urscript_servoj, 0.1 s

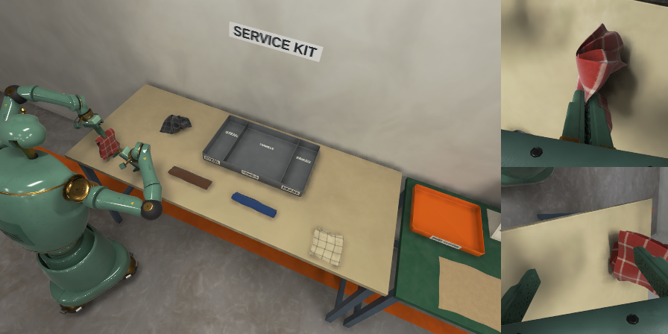R joints 133 89 -100 133 -73 85 -166, 384 -238 107, 0 67 -74, -6 74 67, 110. L joints 138 18 -99 101 143 -76 98, 476 -48 140, 1 -37 -93, 3 93 -37, 3. Torso joints 157. Base. Camera -287 -1095 1287, 60 17 -78, 35 -93 7
servoj([2.3204, 1.5611, -1.7391, 2.3176, -1.2788, 1.4755, -2.8959]) # right
rq_move(0) # right
servoj([2.4093, 0.3132, -1.7256, 1.7665, 2.4945, -1.3182, 1.7175]) # left
rq_move(248) # left
set_torso([0.157])
set_base([0.000, 0.000, 0.0000])

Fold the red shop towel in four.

servoj([2.3202, 1.5616, -1.7395, 2.3167, -1.2790, 1.4764, -2.8970]) # right
servoj([2.3981, 0.4140, -1.7082, 1.8263, 2.4984, -1.3136, 1.6864]) # left
rq_move(255) # left
set_base([0.000, 0.000, -0.0002])
